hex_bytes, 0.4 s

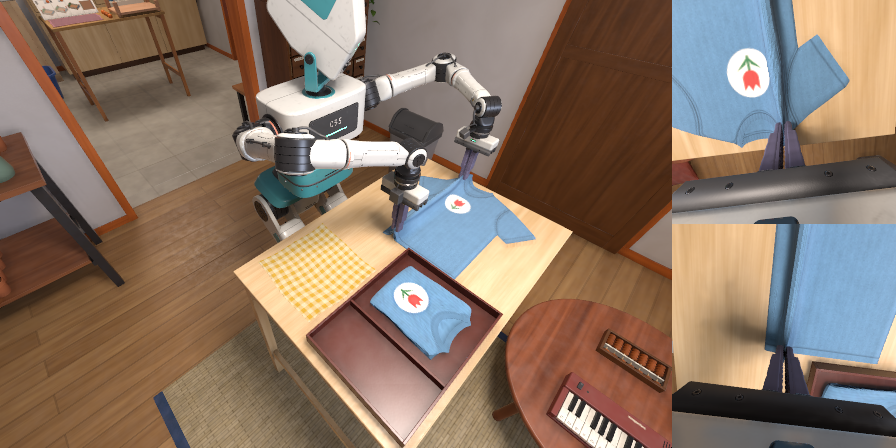R 194 693 662, 1 100 -2, 68 -2 -73, 5. L 477 694 925, 1 100 -2, -69 2 73, 4. Base. Camera 1504, 0 72 70, 100 -1 0

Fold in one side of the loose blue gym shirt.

80792963D7C9806800F238056DA63E8507FD7FFFFF800800800
